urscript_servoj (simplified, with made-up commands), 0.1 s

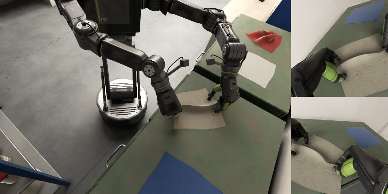R joints 88 -20 -87 36 -111 51 -119, 607 242 134, -6 39 -92, 99 14 0, 1, tips 17 27 124, 18 41 122, 6 45 63, -10 43 56, -22 42 51. L joints 73 64 -64 81 74 -62 28, 589 407 135, 3 -17 -98, -99 -14 0, 32, tips 16 -13 124, 15 -76 125, 6 -44 74, -10 -40 66, -21 -39 59. Torso joints 436. Camera 886 39 683, -55 12 -83, 12 99 6
right: servoj([1.5362, -0.3435, -1.5130, 0.6220, -1.9411, 0.8894, -2.0707])
right: rq_move(252)
right: set_thumb([0.017, 0.027, 0.124])
right: set_index([0.018, 0.041, 0.122])
right: set_middle([0.006, 0.045, 0.063])
right: set_ring([-0.010, 0.043, 0.056])
right: set_little([-0.022, 0.042, 0.051])
left: servoj([1.2810, 1.1088, -1.1119, 1.4162, 1.2865, -1.0869, 0.4813])
left: rq_move(171)
left: set_thumb([0.016, -0.013, 0.124])
left: set_index([0.015, -0.076, 0.125])
left: set_middle([0.006, -0.044, 0.074])
left: set_ring([-0.010, -0.040, 0.066])
left: set_little([-0.021, -0.039, 0.059])
set_torso([0.436])

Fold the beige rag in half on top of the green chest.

right: servoj([1.5284, -0.3494, -1.5189, 0.6113, -1.9462, 0.8823, -2.0738])
right: rq_move(255)
right: set_thumb([0.018, 0.047, 0.118])
right: set_index([0.021, 0.027, 0.114])
right: set_little([-0.021, 0.042, 0.051])
left: servoj([1.2732, 1.1068, -1.1163, 1.4100, 1.2868, -1.0833, 0.4770])
left: rq_move(203)
left: set_thumb([0.016, -0.026, 0.123])
left: set_index([0.016, -0.066, 0.123])
left: set_middle([0.006, -0.044, 0.072])
left: set_ring([-0.010, -0.040, 0.064])
left: set_little([-0.021, -0.039, 0.057])
